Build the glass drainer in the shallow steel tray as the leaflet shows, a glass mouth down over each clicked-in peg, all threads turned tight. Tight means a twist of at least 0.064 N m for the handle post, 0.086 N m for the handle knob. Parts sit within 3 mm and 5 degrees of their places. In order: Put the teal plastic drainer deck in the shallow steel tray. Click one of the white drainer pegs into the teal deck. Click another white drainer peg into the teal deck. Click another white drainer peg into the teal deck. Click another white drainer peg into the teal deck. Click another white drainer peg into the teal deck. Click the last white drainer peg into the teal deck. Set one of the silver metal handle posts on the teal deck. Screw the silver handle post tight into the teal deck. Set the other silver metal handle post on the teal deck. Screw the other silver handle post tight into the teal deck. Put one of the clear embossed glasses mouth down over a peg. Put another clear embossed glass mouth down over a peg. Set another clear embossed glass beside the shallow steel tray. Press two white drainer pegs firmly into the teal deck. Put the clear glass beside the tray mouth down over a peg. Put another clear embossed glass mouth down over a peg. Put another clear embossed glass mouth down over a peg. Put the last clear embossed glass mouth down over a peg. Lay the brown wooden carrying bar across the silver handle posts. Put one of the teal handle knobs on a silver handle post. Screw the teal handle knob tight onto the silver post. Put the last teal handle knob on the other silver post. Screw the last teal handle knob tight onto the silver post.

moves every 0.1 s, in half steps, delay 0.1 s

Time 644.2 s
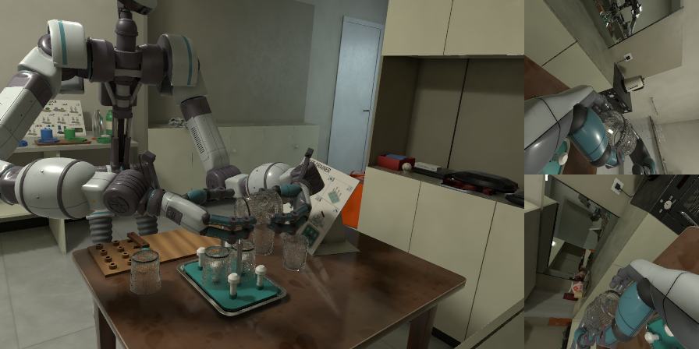C514 R494572460586501551547538420091t521502653i533614654m509614655e325565485 L510571468415500447451463579069t521487653i533397655m508399654e475597606

Rt500508500i500491500m500492500
Rt500510500i500490500m500490500
Rt500511500i500489500m500494500
Rt500510500i500489500m500501500
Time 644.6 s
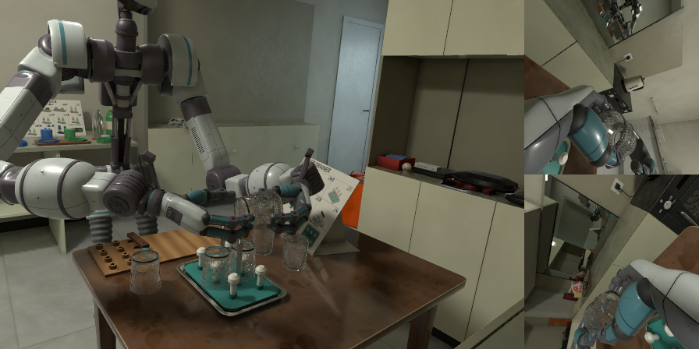C514 R494572460586501551547538420072t522512653i533603655m509607655e325565485 L510571468415499447451463579069t521488653i533398655m508399654e475597606

Rt500509500i500501500
Rt500501500i500499500m500497500 L502500499
Rt500506499i499494500m500491499
Rt501514498i499488499m499487498
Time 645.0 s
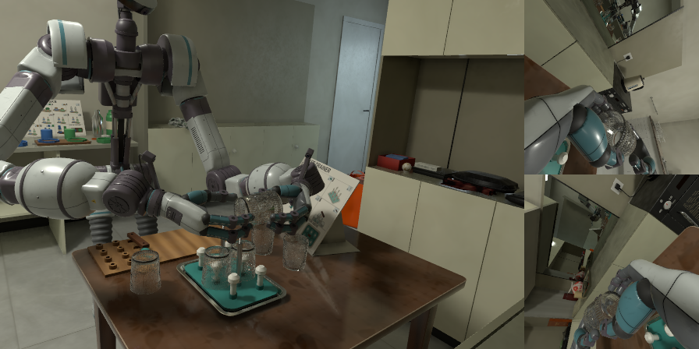C514 R494572460586501551547538420064t522519653i534602655m509606655e325565485 L510571468415499447451463579069t520488653i533398655m508399654e475597606

Rt501517498i499488499m499488498
Rt501519497i499485499m500484498
Rt501519497
Ri499485498
Rt501520496 Lm501511498
hold
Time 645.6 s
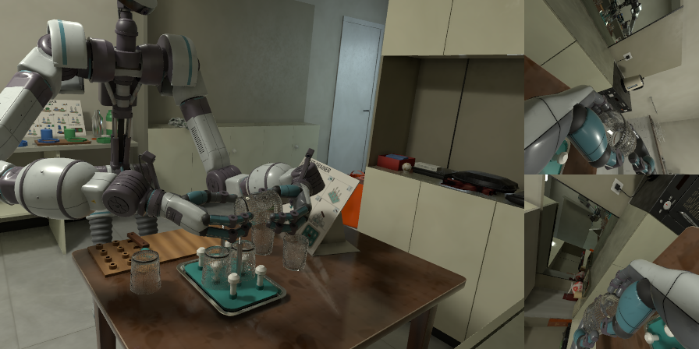C514 R494572459586501551547538420057t522522653i534597655m509603655e325565485 L510571468415499448452463579069t520489653i533398655m509399654e475596606

Ri499487498
L500498500500500500500
hold
hold
Lt504475497
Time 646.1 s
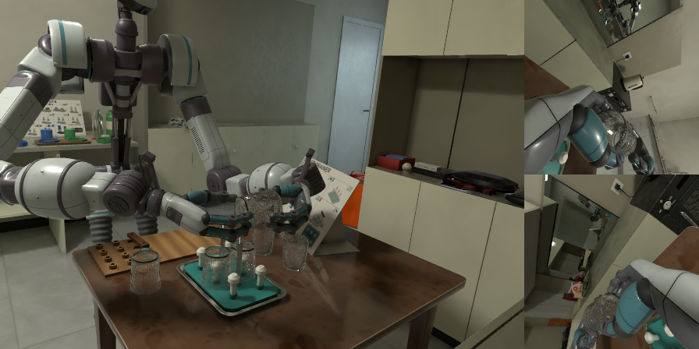C514 R494572460586501551547538420057t522522653i534597655m509602655e325565485 L510571468414499448452463580069t520489653i533398655m509399654e475596606

L500500500t504478498i499509499m500510499
Lt501491500i500504500m500504500
L502500499t499500500i500499500m500499500
Lt500501500
L499500498500498500500i500499500
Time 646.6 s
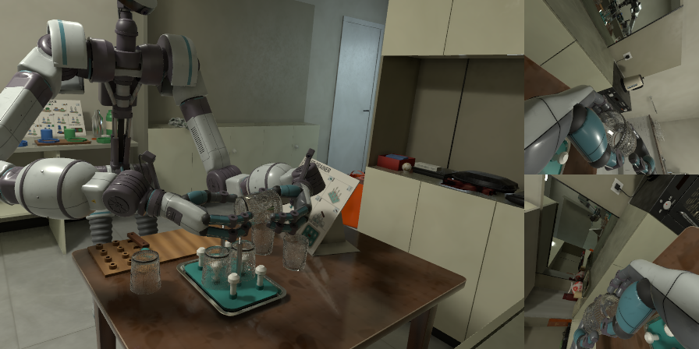C514 R494572460586502551547538420057t521522653i534597655m509602655e325565485 L510571468415499448452463579073t519491653i533397655m509398654e475596606

Lt501500500i500499500m500499500
Lt501501500i500497500m500498500
Lt501504500i500493500m500493500
Lt502508500i500491500m500490500
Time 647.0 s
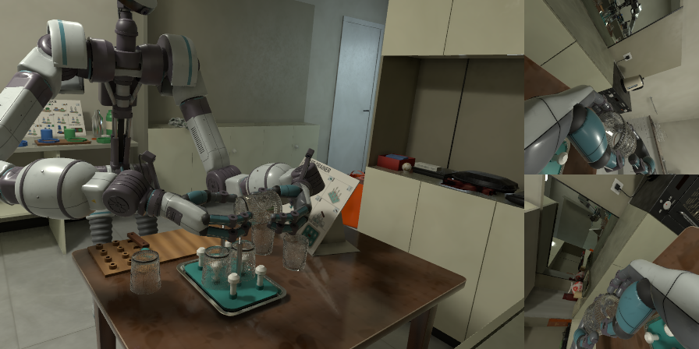C514 R494572460586502551547538420057t521521653i534596655m509602655e325565485 L510571468415499447451463579079t519494653i533394655m509395654e475596606

Lt502511500i500489500m500488500
Lt501510500i500490500m500489500
Rt499490502i500506501m500499501 Lt501504500
Rt498482504i501509502
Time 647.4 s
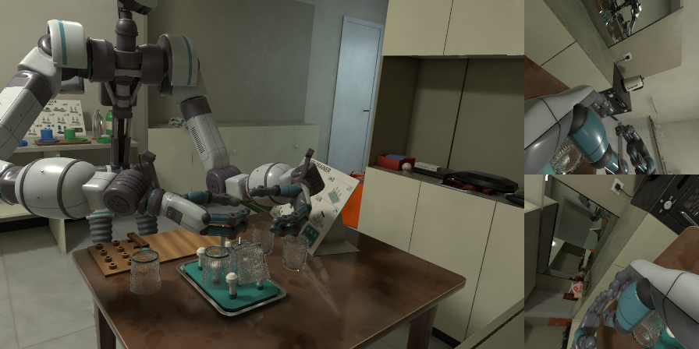C514 R494572460586501551547538420029t523538650i533586653m509590653e325565485 L510571468415499447451463579103t521505653i534381655m509382654e475596606

hold
Rm500502500 Lt500499500
Ri500501500
L500500500
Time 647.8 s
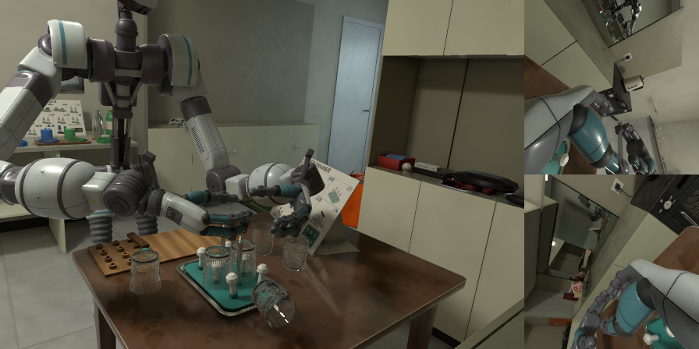C514 R494572460586501551547538420051t521522654i534594655m509594654e325565485 L510571468415499447451463579102t522504653i533381655m509381654e475597606

hold
hold
hold
hold
